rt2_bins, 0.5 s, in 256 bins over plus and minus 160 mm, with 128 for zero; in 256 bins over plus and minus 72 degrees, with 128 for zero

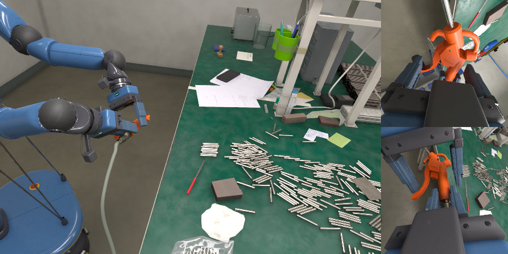R 394 -445 162, 79 12 -60, 53 -64 56, 25. L 415 -415 143, -15 -73 -67, 52 -63 58, 89. Camera 154 -1011 641, 51 61 -61, 79 -60 7

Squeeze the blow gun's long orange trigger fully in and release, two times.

0 128 128 128 128 128 128 255 131 124 131 128 128 128 220
